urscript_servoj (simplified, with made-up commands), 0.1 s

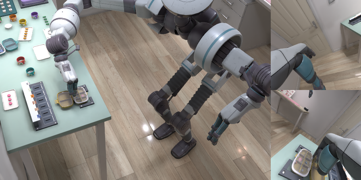R joints 113 63 -80 110 112 -47 -40, 702 -163 857, 11 21 -97, 24 94 23, 0, tips 29 54 100, 26 60 154, 8 54 93. L joints -10 71 92 132 94 -98 24, 420 511 1088, 0 0 -100, -100 0 0, 119, tips 21 14 152, 30 -130 154, 6 -130 154. Torso joints 285. Base. Camera 1146 823 2066, -44 -50 -74, -79 62 4
right: servoj([1.9771, 1.0963, -1.3950, 1.9219, 1.9512, -0.8185, -0.7067])
right: rq_move(255)
right: set_thumb([0.029, 0.054, 0.100])
right: set_index([0.026, 0.060, 0.154])
right: set_middle([0.008, 0.054, 0.093])
left: servoj([-0.1809, 1.2458, 1.6081, 2.3077, 1.6429, -1.7062, 0.4160])
left: rq_move(0)
left: set_thumb([0.021, 0.014, 0.152])
left: set_index([0.030, -0.130, 0.154])
left: set_middle([0.006, -0.130, 0.154])
set_torso([0.285])
set_base([0.000, 0.000, 0.0000])

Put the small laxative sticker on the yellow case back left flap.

right: servoj([2.0796, 1.0661, -1.4537, 1.9390, 1.7955, -0.8751, -0.5549])
right: set_thumb([0.029, 0.055, 0.100])
left: servoj([-0.1824, 1.2438, 1.6056, 2.3097, 1.6411, -1.7036, 0.4159])
set_torso([0.287])
